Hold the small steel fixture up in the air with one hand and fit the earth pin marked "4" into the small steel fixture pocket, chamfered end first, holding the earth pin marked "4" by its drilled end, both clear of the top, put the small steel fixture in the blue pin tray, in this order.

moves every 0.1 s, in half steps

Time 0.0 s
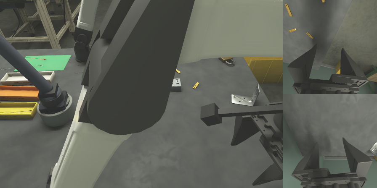C543 R544589298497600500484499599075 L520591444498600499484500599075

L500500500500500500460
R486502518502492496500 L499506488496492503460
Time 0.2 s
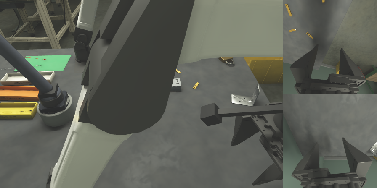C543 R544589298497600500484499599075 L520591444498600499484501599068

R467506546504480493500 L496514469491480504460
R446510576505468487500 L493524452485466508478
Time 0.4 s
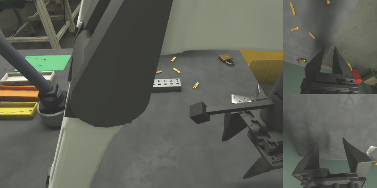C543 R541590302499600501478499598075 L520592441498600496478503598028

R433514596507460481500 L489532438480458512500
R425514603510456480500 L488534431479454514500
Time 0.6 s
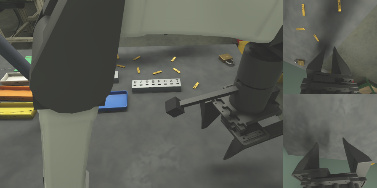C543 R532592314506600505462498592075 L518595434494599487460509591023

R422514600511454483500 L488534427481454515500
R419514602513452484500 L488532427480454517500
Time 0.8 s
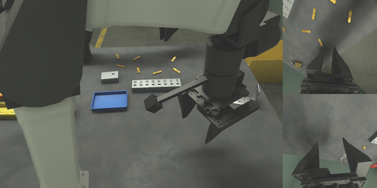C543 R525593324511599510447497585075 L517599426492598480446513583023

R415516605513452484500 L488528431481454520500
R416516608514452485500 L492524444486462518500
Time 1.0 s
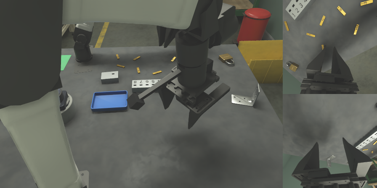C543 R516595335514598517434496575075 L516601420489595472433514573023

R415516609514452485500 L494518459490472515500
R414516611516452486500 L496512473493484510500
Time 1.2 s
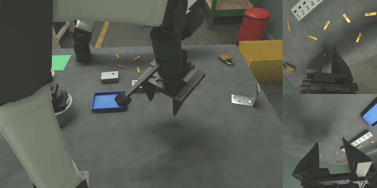C543 R508597347515596525422496562075 L516602417488594468426513566023

R416516608517452488500 L498508486495492504500
R415516609517452488500
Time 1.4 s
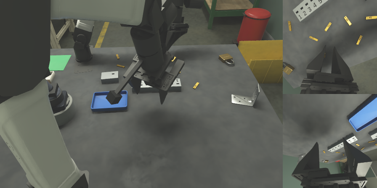C543 R499598358514593533413496548075 L516602416488594467425513565023

R418516609517454488500
R417520610518452491500
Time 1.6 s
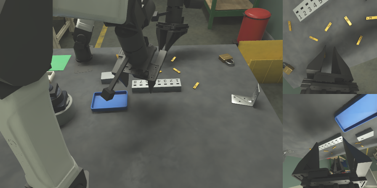C543 R491599369512590542406497534075 L515602416488594467425513565023

R415520605517452493500
R414516607519452494500
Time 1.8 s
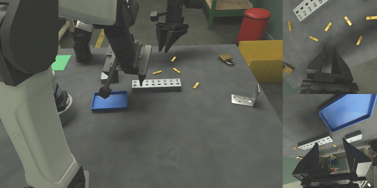C543 R483601379507587548402498518075 L515602416487594467425513565023

R417512606519454494500
R429508592518460496500
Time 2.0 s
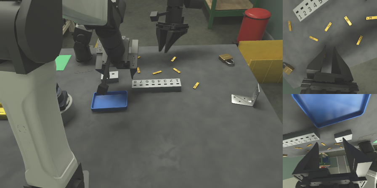C543 R475602389501584554400499503075 L515602416487594467425513565023

R444506566513470497500
R461506541507480499500
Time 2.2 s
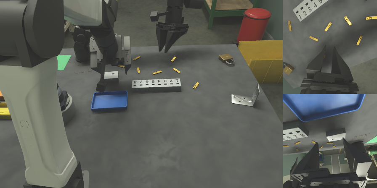C543 R470603395497582557400500494075 L515602416487594467425513565023

R480504526504490500500
R491502513
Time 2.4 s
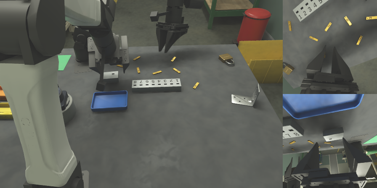C543 R469603396495581558400500492075 L515602416487594467425513565023

hold
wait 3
R487498498506496501500 L500504496499500502510
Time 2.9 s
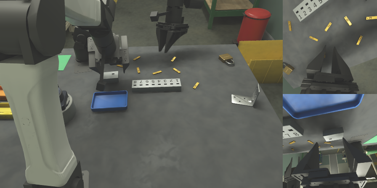C543 R469603396495581558400500491075 L515602416487594467425513565023

R478496491510494503500
R478504486510494503500
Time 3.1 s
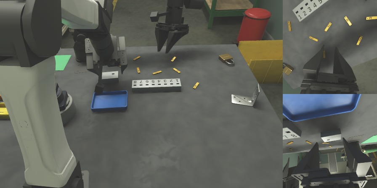C543 R466604395493579561401500489075 L515603416487594467425512565033

R486514493507496504500
R493524496
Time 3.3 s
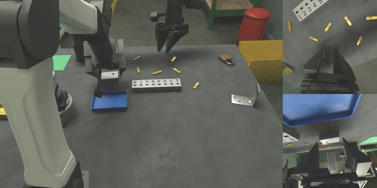C543 R465606394492578562401499488075 L515603416487594467425512565033

R495528497
R498526499500500500500
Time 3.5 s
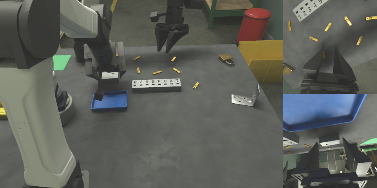C543 R465607394492578563401499488075 L515603416487594467425512565033

R498520499497500501460
R498512499497500501460 L504502493504500502500
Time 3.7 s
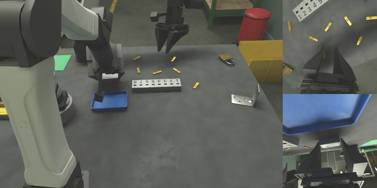C543 R466609394492578562401499489060 L515603416487594467425512565033

R496508500499498502460 L507502486508500502500
R498508499499498502490 L512500481513500500500
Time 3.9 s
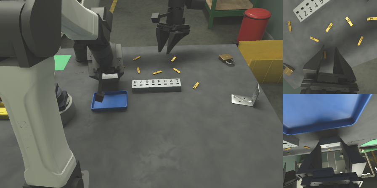C543 R466609394492578562401499489060 L516603414487595470425510565033

R495502502500498500490 L516500477518500500500
R497482510504500500490 L520500470522498500500
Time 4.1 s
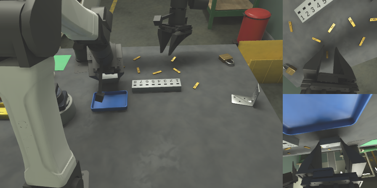C543 R466609394492578562401499489060 L518603412487596477425506566033

R505456516509500500500 L524500463530498499500
R510428521516502499500 L531498453538498497500
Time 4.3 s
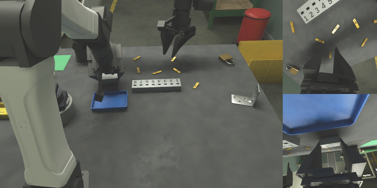C543 R466608393492579560401499489060 L521602408488598487424499565033

R522404523526506497500 L538498443542498492500
R544392516535514498500 L544496431548496484500
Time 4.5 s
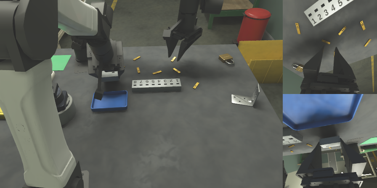C543 R468603392494578563400499492060 L525602402492600502424492564033

R564394499536520496500 L549496422551494474500
R577406476533524497500 L552494416549494465500
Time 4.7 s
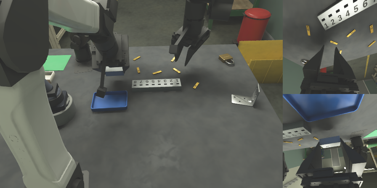C543 R475597389500573568400500499060 L531601394502598520421490561033

R579420468531526496500 L548496419542494461500
R565432475528522494500 L538504430532494463500
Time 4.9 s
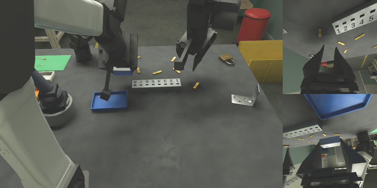C543 R482593383506570571400501508060 L536601386515593533419493558033

R545440491525514495500 L528514445523496467500
R527444509 L515520467514498480500
